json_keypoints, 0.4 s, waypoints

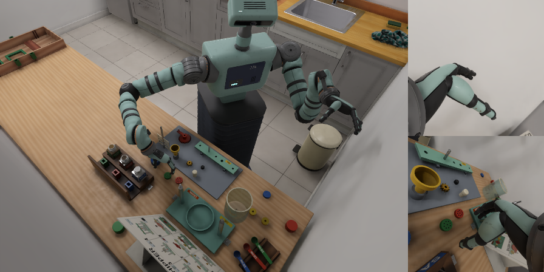R 355 -467 976, 12 -9 -99, 58 81 -1, 64, tips 12 0 105, 18 78 106, 3 77 105. L 590 59 1339, 68 -72 -13, -74 -67 -11, 81, tips 13 10 103, 18 -89 104, 3 -89 105. Base. Camera 930 -497 1896, -59 21 -78, 31 95 2
{"right": {"points": [340.9, -455.9, 1095.0, 330.1, -501.2, 976.6, 379.4, -432.6, 976.0], "thumb": [12.4, 0.5, 104.7], "index": [17.8, 77.7, 105.5], "middle": [3.0, 77.5, 105.3]}, "left": {"points": [508.3, 145.9, 1354.3, 552.5, 25.4, 1332.9, 626.5, 92.6, 1344.2], "thumb": [12.7, 10.3, 103.3], "index": [17.8, -89.0, 104.3], "middle": [3.4, -89.5, 105.3]}, "base": [0.0, 0.0, 0.000]}

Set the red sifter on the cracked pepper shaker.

{"right": {"points": [373.1, -417.5, 1064.5, 363.0, -458.8, 944.5, 391.8, -379.2, 944.6], "thumb": [12.5, 0.7, 104.6], "index": [17.8, 78.0, 105.4], "middle": [3.1, 76.7, 105.3]}, "left": {"points": [507.9, 145.7, 1354.3, 552.0, 25.2, 1333.1, 626.1, 92.3, 1344.4]}, "base": [0.0, -0.3, 0.000]}
